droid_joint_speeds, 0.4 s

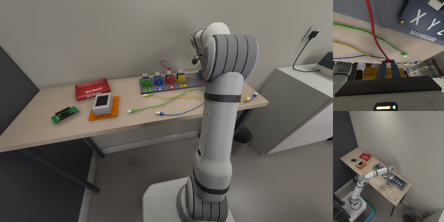R joints 14 24 80 -27 104 -41, 489 -208 61, -53 -33 -78, 47 -88 5, 13. Torso joints 226. Base. Head -10 45. Camera 4 135 400, 70 -13 -71, -18 -98 0

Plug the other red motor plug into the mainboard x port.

[0.13, -0.15, -0.13, 0.37, -0.25, 0.06, 1.00, 0.000, 0.000, 0.000, 0.000, 0.00, 0.00]
